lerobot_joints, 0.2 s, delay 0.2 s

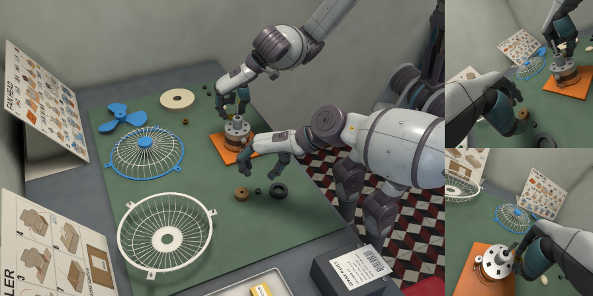R joints 22 26 -28 126 -1 -100 54, 553 -169 109, 0 1 -100, 92 -38 -1, 6, tips 21 39 152, 25 77 155, 9 54 82. L joints 76 54 -98 121 18 -42 64, 582 84 103, 17 -12 -98, -82 53 -21, 44, tips 21 -26 153, 34 -90 154, 9 -90 154. Torso joints 550. Base. Camera 943 701 844, -28 -68 -68, -92 40 -2
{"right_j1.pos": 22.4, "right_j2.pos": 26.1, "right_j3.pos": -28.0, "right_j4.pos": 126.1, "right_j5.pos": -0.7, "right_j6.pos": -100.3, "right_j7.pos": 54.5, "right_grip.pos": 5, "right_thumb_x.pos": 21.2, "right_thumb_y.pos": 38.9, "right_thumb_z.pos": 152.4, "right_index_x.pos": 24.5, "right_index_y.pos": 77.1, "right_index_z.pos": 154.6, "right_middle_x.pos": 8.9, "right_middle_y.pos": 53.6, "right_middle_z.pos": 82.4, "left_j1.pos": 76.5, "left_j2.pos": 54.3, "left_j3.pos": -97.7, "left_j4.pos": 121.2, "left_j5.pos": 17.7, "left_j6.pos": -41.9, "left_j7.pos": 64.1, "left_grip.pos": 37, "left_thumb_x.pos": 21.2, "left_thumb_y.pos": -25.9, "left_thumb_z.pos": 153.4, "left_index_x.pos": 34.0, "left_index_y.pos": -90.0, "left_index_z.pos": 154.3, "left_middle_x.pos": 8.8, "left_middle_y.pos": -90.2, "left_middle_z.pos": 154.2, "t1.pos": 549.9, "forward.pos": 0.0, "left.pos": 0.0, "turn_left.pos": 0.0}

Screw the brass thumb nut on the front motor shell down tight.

{"right_j1.pos": 22.0, "right_j2.pos": 32.8, "right_j3.pos": -27.0, "right_j4.pos": 126.6, "right_j5.pos": 12.4, "right_j6.pos": -88.7, "right_j7.pos": 41.7, "right_grip.pos": 6, "right_thumb_x.pos": 21.1, "right_thumb_y.pos": 37.1, "right_thumb_z.pos": 152.0, "right_index_x.pos": 24.6, "right_index_y.pos": 78.9, "right_index_z.pos": 154.6, "right_middle_x.pos": 8.9, "right_middle_y.pos": 53.6, "right_middle_z.pos": 83.9, "left_j1.pos": 76.5, "left_j2.pos": 54.2, "left_j3.pos": -97.8, "left_j4.pos": 121.1, "left_j5.pos": 17.7, "left_j6.pos": -41.9, "left_j7.pos": 64.1, "left_grip.pos": 37, "left_thumb_x.pos": 21.1, "left_thumb_y.pos": -25.9, "left_thumb_z.pos": 153.4, "left_index_x.pos": 34.0, "left_index_y.pos": -89.9, "left_index_z.pos": 154.3, "left_middle_x.pos": 8.8, "left_middle_y.pos": -90.1, "left_middle_z.pos": 154.2, "t1.pos": 549.9, "forward.pos": 0.0, "left.pos": 0.1, "turn_left.pos": 0.0}
